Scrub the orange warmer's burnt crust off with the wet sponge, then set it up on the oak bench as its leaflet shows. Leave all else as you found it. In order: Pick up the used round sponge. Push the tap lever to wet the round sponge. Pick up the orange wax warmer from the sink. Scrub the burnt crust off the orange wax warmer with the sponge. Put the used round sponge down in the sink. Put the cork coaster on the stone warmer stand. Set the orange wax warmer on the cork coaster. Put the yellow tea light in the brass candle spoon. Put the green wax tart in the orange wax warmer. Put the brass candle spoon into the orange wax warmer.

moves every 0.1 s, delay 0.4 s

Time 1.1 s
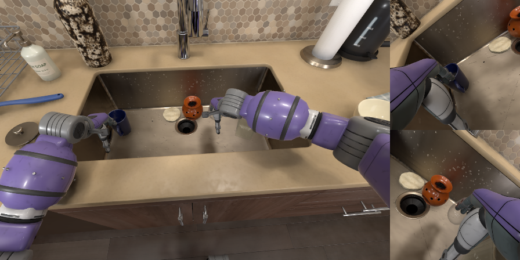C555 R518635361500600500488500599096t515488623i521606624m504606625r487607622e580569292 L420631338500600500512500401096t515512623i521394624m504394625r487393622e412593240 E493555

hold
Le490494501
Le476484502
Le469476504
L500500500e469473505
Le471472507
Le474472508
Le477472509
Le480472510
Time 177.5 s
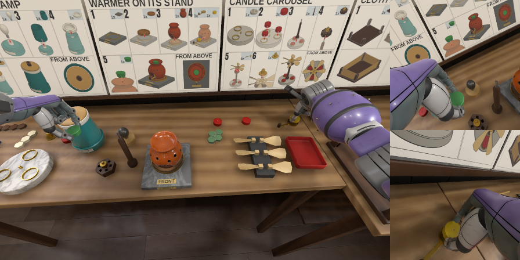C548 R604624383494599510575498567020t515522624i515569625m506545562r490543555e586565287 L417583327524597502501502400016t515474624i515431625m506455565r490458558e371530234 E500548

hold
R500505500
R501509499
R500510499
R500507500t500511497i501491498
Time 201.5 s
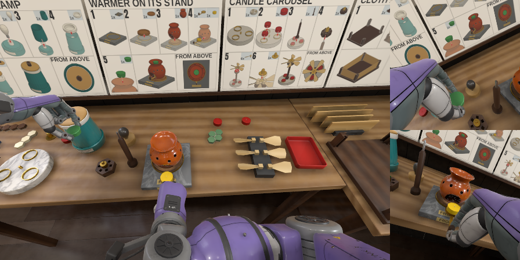C548 R477619293480595524514479597001t517535624i517558625m507545563r490543556e556598265 L417583327524597502501502400016t515475625i515432625m506455565r490458558e371530234 E500548

hold
hold
hold
hold
hold
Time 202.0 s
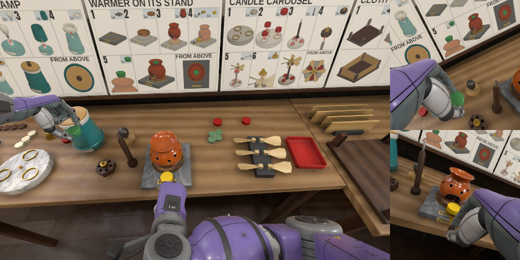C548 R477619293480595524514479597001t517535624i517558625m507545563r490543556e556598265 L417583327524597502501502400016t515475625i515432625m506455565r490458558e371530234 E500548

hold
hold
hold
hold
hold
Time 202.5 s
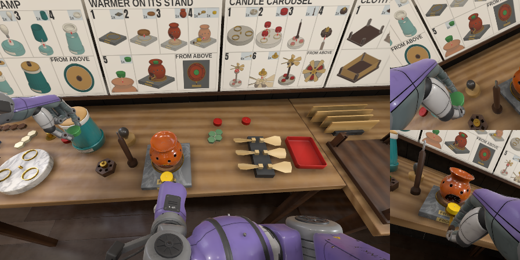C548 R477619293480595524514479597001t517535624i517558625m507545563r490543556e556598265 L417583327524597502501502400016t515475625i515432625m506455565r490458558e371530234 E500548

hold
hold
hold
hold
hold
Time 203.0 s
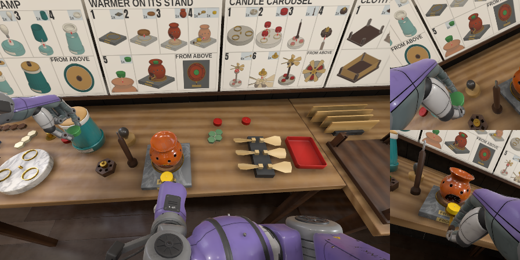C548 R477619293480595524514479597001t517535624i517558625m507545563r490543556e556598265 L417583327524597502501502400016t515475625i515432625m506455565r490458558e371530234 E500548

hold
hold
hold
hold
hold
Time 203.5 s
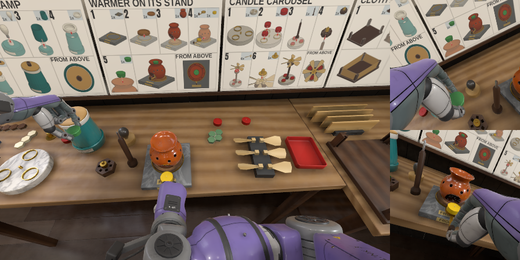C548 R477619293480595524514479597001t517535624i517558625m507545563r490543556e556598265 L417583327524597502501502400016t515475625i515432625m506455565r490458558e371530234 E500548

hold
hold
hold
hold
hold
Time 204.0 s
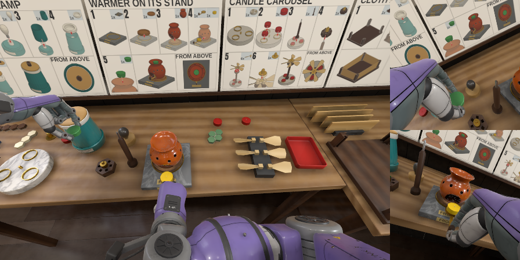C548 R477619293480595524514479597001t517535624i517558625m507545563r490543556e556598265 L417583327524597502501502400016t515475625i515432625m506455565r490458558e371530234 E500548

hold
hold
hold
hold
hold
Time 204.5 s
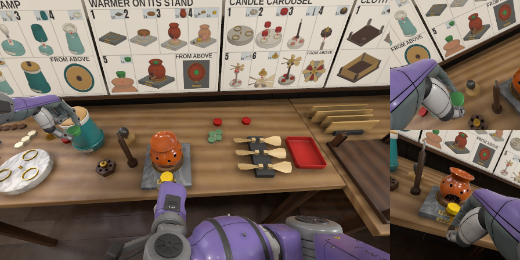C548 R477619293480595524514479597001t517535624i517558625m507545563r490543556e556598265 L417583327524597502501502400016t515475625i515432625m506455565r490458558e371530234 E500548

hold
hold
Rt500514495
hold
hold
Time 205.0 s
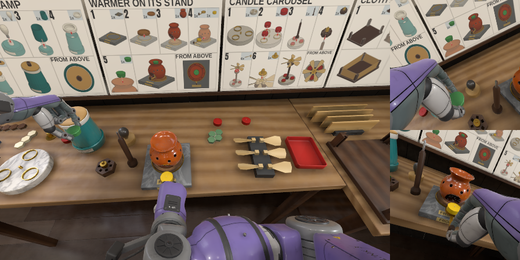C548 R477619293480595524514479597001t517535624i517558625m507545563r490543556e556598265 L417583327524597502501502400016t515475625i515432625m506455565r490458558e371530234 E500548

hold
hold
hold
hold
hold
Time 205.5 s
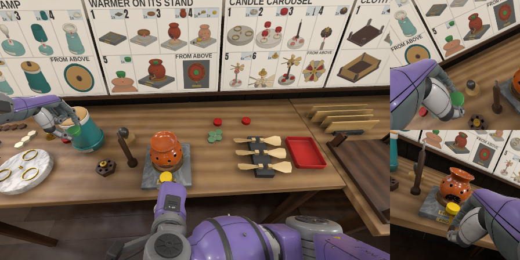C548 R477619293480595524514479597001t516535624i517558625m507545563r490543556e556598265 L417583327524597502501502400016t515475625i515432625m506455565r490458558e371530234 E500548

hold
hold
hold
hold
hold
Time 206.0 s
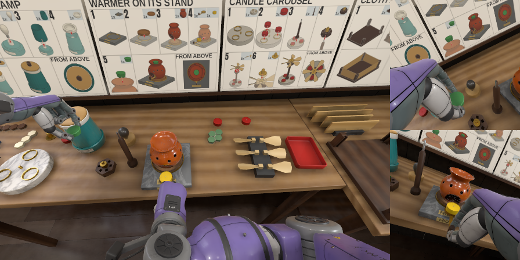C548 R477619293480595524514479597001t516535624i517558625m507545563r490543556e556598265 L417583327524597502501502400016t515475625i515432625m506455565r490458558e371530234 E500548

R497501507502500500500
R495502515504500500500
R496501521
R498500523
R500500523e502494511
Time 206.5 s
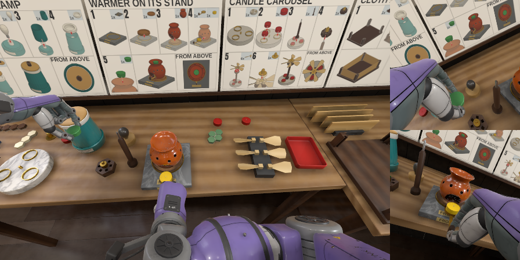C548 R477619294480595525514478597001t516535624i517558625m507545563r490543556e556598265 L417583327524597502501502400016t515475625i515432625m506455565r490458558e371530234 E500548

R500501523e503493511
R500501520e502495508
R500502515t501511496i501487495e502497505
R500502508t500504499i500496499
Rt500499500i500501500
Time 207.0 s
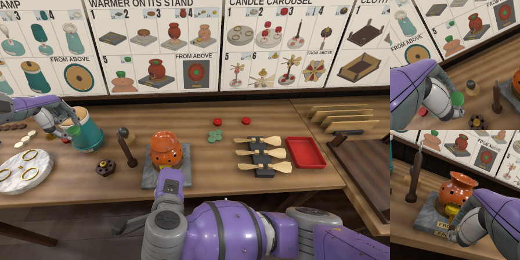C548 R476619306480594527514476596001t516535624i517558625m507545563r490543556e556596270 L417583327524597502501502400016t515475625i515432625m506455565r490458558e371530234 E500548

Rt500499500
Rt500498500i500502500
Rt500498500i500502500
Rt500495500i500505500m500500502r500499501
Rt500496500m500499505r500499505
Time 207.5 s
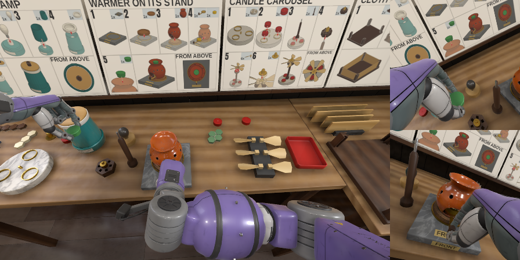C548 R476620310480594527514476596004t516533624i516559626m507545563r490543556e556595271 L417583327524597502501502400016t515475625i515432625m506455565r490458558e371530234 E500548

Rt499497500i499504500m500499504r500497507
Rm500499507r500498507
R500500500500501500500r500499505
R501500500499505501500m500500505r500500503
R501500499498510503500
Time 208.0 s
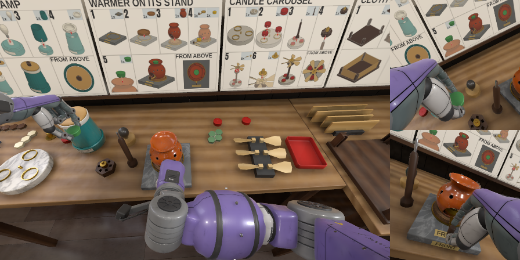C548 R476620310480594527514475596010t516529624i516564626m507544566r490542559e556595271 L417583327524597502501502400016t515475625i515432625m506455565r490458558e371530234 E500548

R501500499497515504500m500500502
R502499499497518504500
R503499499497519504500e481505492
R503499499498518504500
R502500499500518505500
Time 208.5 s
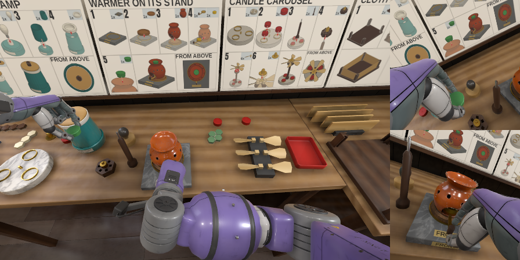C548 R476620310480594527527479594011t515528624i515566626m507543573r490540565e553597269 L417583327524597502501502400016t515475625i515432625m506455565r490458558e371530234 E500548

R502501499502518506500
R502500499503517505500
R502500500504516505500e484508482
R501500503504513504500
R500501505503509503500e489504487 L502499500
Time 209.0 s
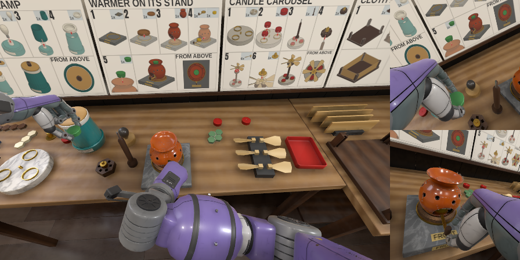C548 R477620309481593531556485582011t515528624i515566626m507543574r490540566e545599265 L417583327524597502501502400016t515475625i515432625m506455565r490458558e371530234 E500548

R500500509503506502500e493501494 L511492500
R501500510502504501500e496500498 L523485499500499500500
R504497500501501501500e501503493 L534479498
R508493490501497500500e507506484 L541475498500499500500i501507498
R519492496500491498500e522506487 L545479499500499500500t501492498i501508498m500500499r500499499
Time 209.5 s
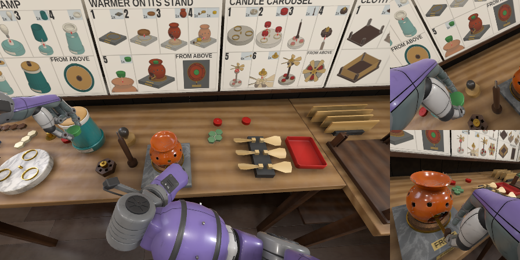C548 R478620312482590541575485565011t515528624i515566626m507543574r490540566e537602257 L419582327524597502501502400016t515475625i515432625m506455565r490458558e372530235 E500548

R529491509500485497500 L549485500t501490498i501510498r500499498
R534490517500483496500 L550497504500499499500t501489497i501510497m500500498
R534489519500482496500 L550508507500498499500t501488497i501512497
R534489519500482496500 L548517508t501486497i502513497
R534489518499483497500e553484510 L544522508500499500500i502513497e523502547
